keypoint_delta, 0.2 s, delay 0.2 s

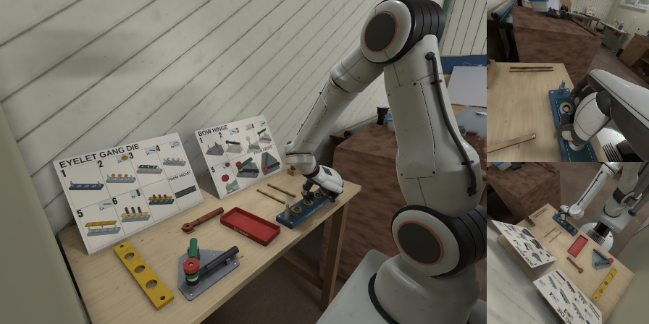R 287 521 851, -4 94 34, 99 -1 14, 19, tips 25 38 155, 24 93 157, 9 62 93, -14 60 84, -31 58 76. Base. Camera 546, -1 39 92, 100 2 0

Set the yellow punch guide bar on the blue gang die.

R490459497489499498512499501t499493501i499509501m500500509r500499503l500500504
